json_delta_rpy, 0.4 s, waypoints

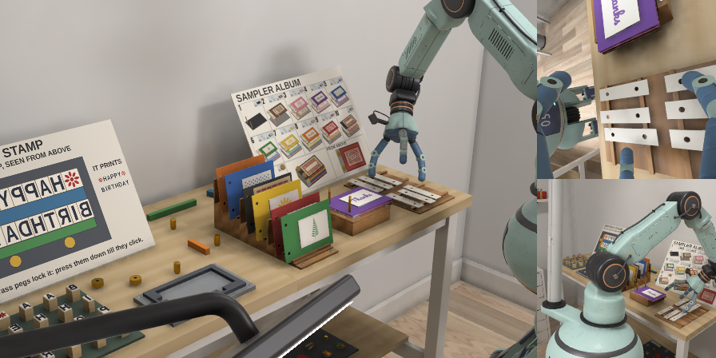R 392 -85 75, -30 60 -74, 41 -62 -67, 130, tips 0 -73 147, 63 37 147, -63 37 147. Base. Camera -405 1675 821, 52 -77 -38, -82 -57 1

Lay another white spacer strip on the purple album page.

{"arm": {"position": {"x": -32.0, "y": -36.7, "z": -10.2}, "rotation": {"roll": -22.0, "pitch": -10.0, "yaw": 11.5}, "thumb": {"thumb_x": 0.0, "thumb_y": -0.1, "thumb_z": 0.0}, "index": {"index_x": -0.5, "index_y": -0.6, "index_z": -0.3}, "middle": {"middle_x": 0.5, "middle_y": -0.5, "middle_z": 0.3}}, "base": {"forward": 0.0, "left": 0.2, "turn_left": 0.0}}
